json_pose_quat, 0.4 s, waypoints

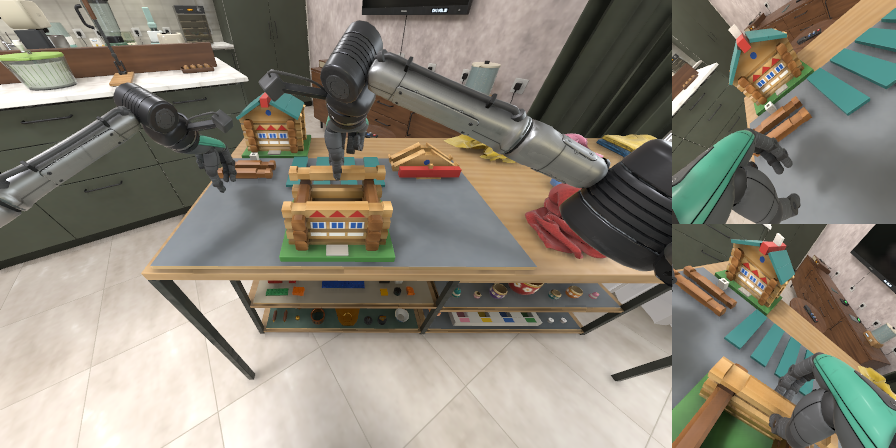R 621 -3 141, 1 1 -100, 100 0 1, 19, tips 15 28 124, 23 62 125, 7 63 125, -10 43 56, -22 42 51. L 676 273 75, -1 -1 -100, -100 0 1, 32, tips 14 -23 124, 24 -71 126, 6 -70 125, -10 -40 66, -21 -39 60. Base. Head 0 29. Camera 199 0 376, 73 0 -68, 0 -100 0
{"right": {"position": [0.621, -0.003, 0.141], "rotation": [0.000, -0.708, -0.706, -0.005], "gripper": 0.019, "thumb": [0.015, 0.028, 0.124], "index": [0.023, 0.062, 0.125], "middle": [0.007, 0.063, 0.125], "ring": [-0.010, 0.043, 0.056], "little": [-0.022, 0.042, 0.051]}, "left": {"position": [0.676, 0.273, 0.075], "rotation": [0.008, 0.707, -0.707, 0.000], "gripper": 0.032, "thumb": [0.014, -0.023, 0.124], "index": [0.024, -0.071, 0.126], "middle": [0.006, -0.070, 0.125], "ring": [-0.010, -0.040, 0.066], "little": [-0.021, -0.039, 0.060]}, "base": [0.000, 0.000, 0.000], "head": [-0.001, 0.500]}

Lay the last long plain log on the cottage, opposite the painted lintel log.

{"right": {"position": [0.624, -0.003, 0.132], "rotation": [0.006, -0.711, -0.703, -0.005], "gripper": 0.004, "thumb": [0.017, 0.044, 0.120], "index": [0.022, 0.053, 0.122], "middle": [0.006, 0.056, 0.122], "ring": [-0.011, 0.043, 0.056], "little": [-0.022, 0.041, 0.051]}, "left": {"gripper": 0.033, "thumb": [0.015, -0.023, 0.124]}, "head": [-0.004, 0.501]}
